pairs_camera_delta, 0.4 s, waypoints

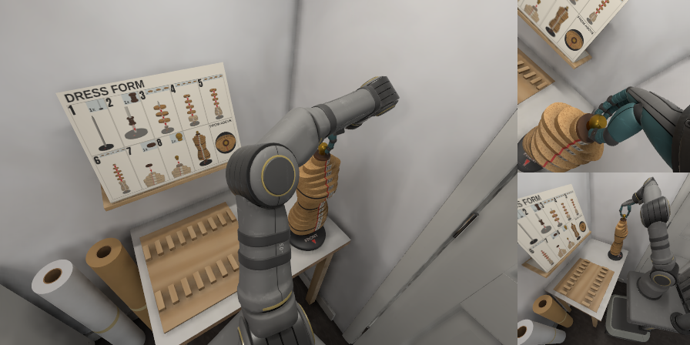R 180 -75 688, -1 74 67, -46 -60 65, 21, tips 13 18 104, 20 52 106, 5 52 105. Base. Camera 830, 0 -74 -67

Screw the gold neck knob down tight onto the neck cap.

position x=+2 y=+0 z=+1 rotation rx=-0.3 ry=+29.8 rz=+27.0 grip=-15 thumb thumb_x=+1 thumb_y=+17 thumb_z=-4 index index_x=-2 index_y=-10 index_z=-3 middle middle_x=-1 middle_y=-9 middle_z=-3 | base forward=+0 left=+0 turn_left=+0.0
